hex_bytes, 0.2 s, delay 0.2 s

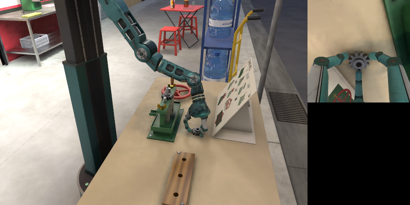R 196 703 960, 1 100 0, -31 0 95, 60, tips 0 -38 152, 33 19 153, -33 19 153. Base. Camera 719, -1 49 87, 100 2 0

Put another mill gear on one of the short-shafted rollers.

8037FE802800800800B338008278008027FE8018287E9800800800800
